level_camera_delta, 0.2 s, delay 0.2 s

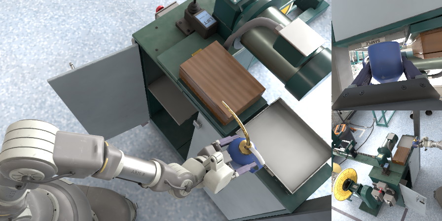R 210 802 208, 83 37 41, -44 0 90, 77. Camera 1316, 0 92 39, 100 0 0

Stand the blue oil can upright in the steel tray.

R613493526500500499490
